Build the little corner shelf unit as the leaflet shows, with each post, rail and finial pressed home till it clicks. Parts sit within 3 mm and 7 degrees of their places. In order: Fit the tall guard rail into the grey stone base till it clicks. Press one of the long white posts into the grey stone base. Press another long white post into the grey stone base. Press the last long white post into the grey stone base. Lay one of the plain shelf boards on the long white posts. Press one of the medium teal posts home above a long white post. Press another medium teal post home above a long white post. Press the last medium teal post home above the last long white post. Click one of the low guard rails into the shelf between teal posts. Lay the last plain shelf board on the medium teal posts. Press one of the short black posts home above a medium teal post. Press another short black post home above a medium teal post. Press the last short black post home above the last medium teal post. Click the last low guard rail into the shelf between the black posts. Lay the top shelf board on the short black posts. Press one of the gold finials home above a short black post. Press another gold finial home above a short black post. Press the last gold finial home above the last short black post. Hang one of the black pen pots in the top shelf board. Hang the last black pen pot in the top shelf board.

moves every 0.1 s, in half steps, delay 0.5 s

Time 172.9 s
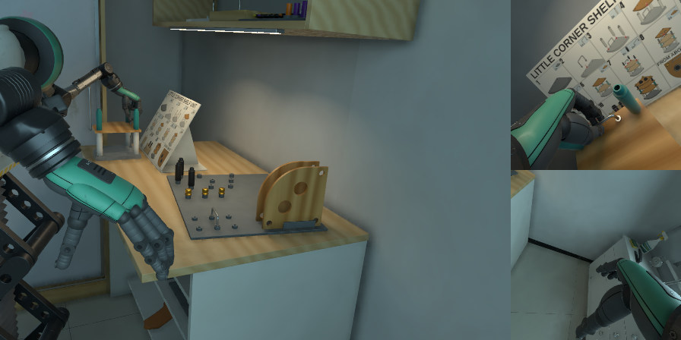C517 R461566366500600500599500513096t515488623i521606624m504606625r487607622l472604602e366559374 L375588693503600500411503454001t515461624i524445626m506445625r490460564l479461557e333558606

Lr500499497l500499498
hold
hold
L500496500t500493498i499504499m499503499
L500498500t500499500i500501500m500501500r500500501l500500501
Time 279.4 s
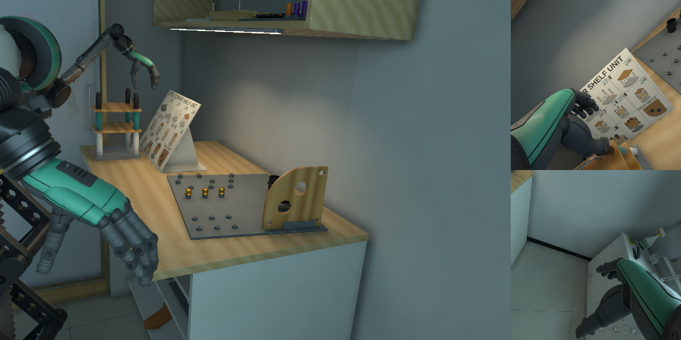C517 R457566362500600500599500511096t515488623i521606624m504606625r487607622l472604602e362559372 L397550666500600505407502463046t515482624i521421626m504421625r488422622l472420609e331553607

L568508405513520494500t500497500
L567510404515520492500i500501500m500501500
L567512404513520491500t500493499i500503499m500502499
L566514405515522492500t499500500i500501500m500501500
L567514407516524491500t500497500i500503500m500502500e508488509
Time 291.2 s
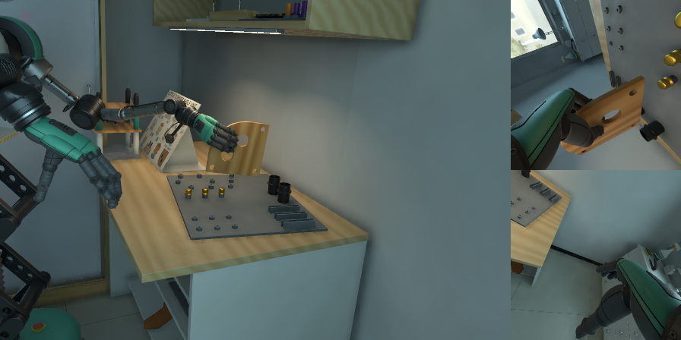C517 R430566416500600500599500516096t515488623i521606624m504606625r487607622l472604602e335559421 L487579575588540526476489596003t514463624i523444625m504445625r487446622l473447609e360569608

L483486514497498500500t503467484i493522489l500501499e489504522
L463474527494498502500t505468484m501513494r501506497e476510544
L439462546490496503500
L427454556485496504500t507468484i499510495m502515493
L419448562480494503500t507468484i500503499r501505498
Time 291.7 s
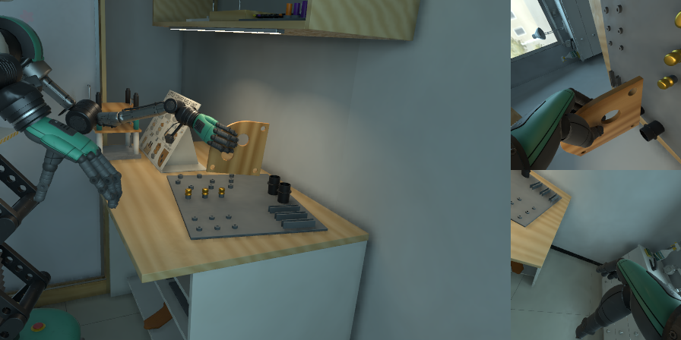C517 R430566416500600500599500516096t515488623i521606624m504606625r487607622l472604602e335559421 L487579576588540527476489596000t512460623i526451623m503443626r488447621l473447609e360570605

L417446563475494504500m502518491
L416448564474492506500i499504499
L417446566471492505500t507471485i500503499
L417448569468490505500i500501500r501506497e441514532
L415450570465490505500e440514525
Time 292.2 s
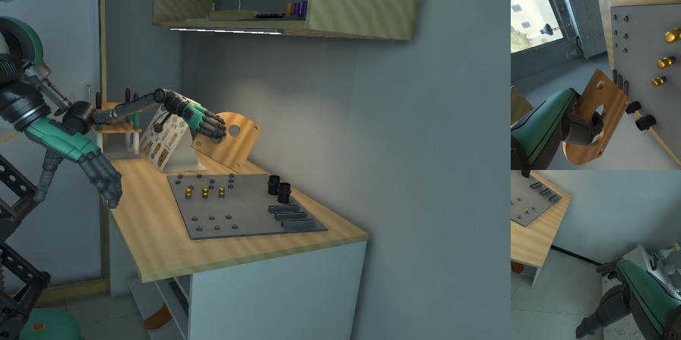C517 R430566416500600500599500516096t515488623i521606624m504606625r487607622l472604602e335559421 L472570587586545526472498596000t513458623i521456620m505441627r488449620l473448608e350575617

L415454570463490504500t509470484e439512520
L415456567463492504500e438512516
L417458569461492503500t510469484i500499501m497520489
L417462569460490501500
L418466568460490498500
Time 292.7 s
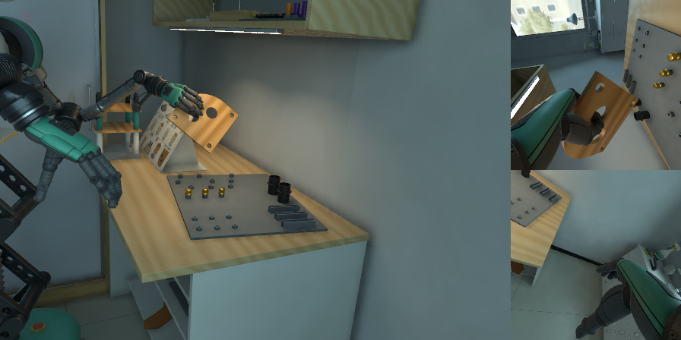C517 R430566416500600500599500516096t515488623i521606624m504606625r487607622l472604602e335559421 L451558604582554519464522591000t512458623i520457621m508440627r488447621l473448608e335579626

L420470566459492497500t511469483i500497501m495521488
L420472566461492496500e453518473
L420474569461492493500t512469484i500497502m496522488
L418478568461492490500
L417482569461492490500
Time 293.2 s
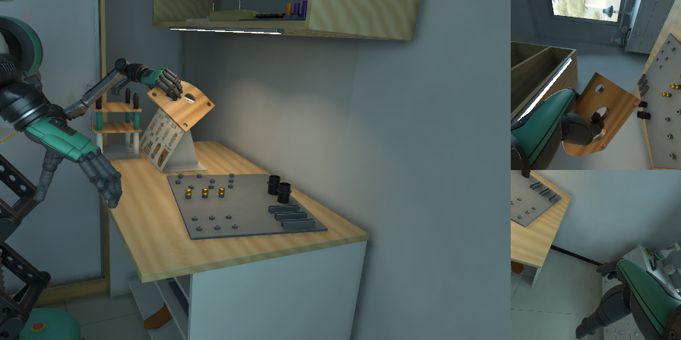C517 R430566416500600500599500516096t515488623i521606624m504606625r487607622l472604602e335559421 L430549621580559506457549576000t511458623i520458620m510440627r488446621l473448608e319582628

L415486570462492487500t513468483r500503498
L414488571464492483500
L412492573465490482500
L410494574468490479500m501522487r500502499e465508472
L407498576471490477500e464504475
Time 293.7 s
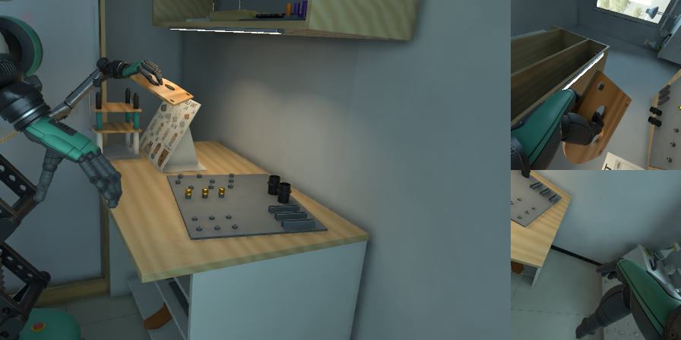C517 R430566416500600500599500516096t515488623i521606624m504606625r487607622l472604602e335559421 L410543637584553493457574552000t512458623i520456622m504441627r488450620l473448608e308587620

L406500578474488474500t514468482e479506473
L405502576479486473500
L406504575483486472500
L408504573489484473500
L408508573493484475500
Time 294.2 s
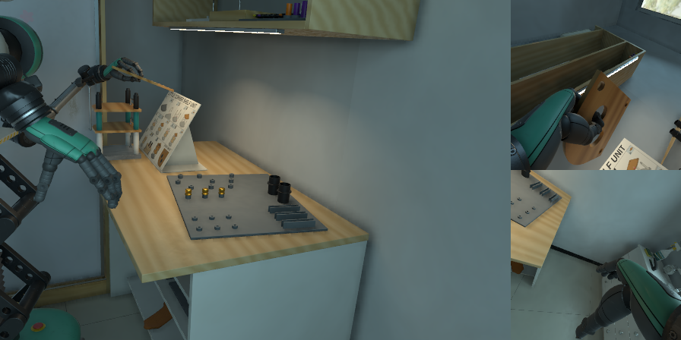C517 R430566416500600500599500516096t515488623i521606624m504606625r487607622l472604602e335559421 L388541655592536487468591525000t512458623i521455622m503441626r488450619l473448608e300589611

L412514570497482477500
L422522562499484480500t515468482m502522487
L450532540500490487500
L478536520499496493500
L497526505
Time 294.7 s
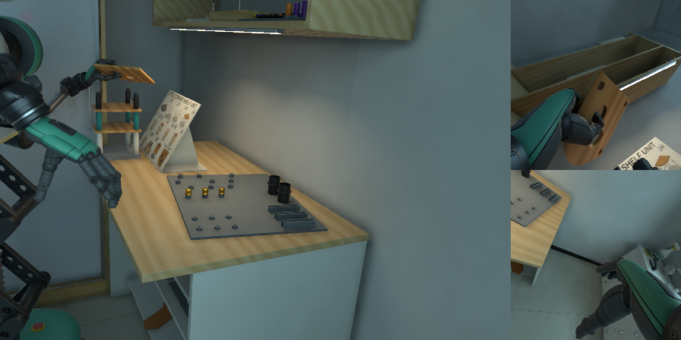C517 R430566416500600500599500516096t515488623i521606624m504606625r487607622l472604602e335559421 L364541673599513497487599510000t512458623i521455622m503442626r488450619l473448608e301590607

hold
Lt516467482m502523486r500501500
hold
Lt507468483
hold
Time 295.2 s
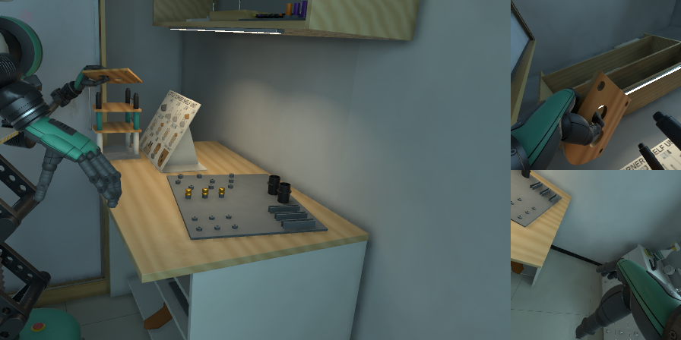C517 R430566416500600500599500516096t515488623i521606624m504606625r487607622l472604602e335559421 L354548682600503504496600509000t512458623i521456622m504442626r488450619l473448608e303591608

Lt508468482r501501500
L498498501m503523486
hold
Lr500502499
hold
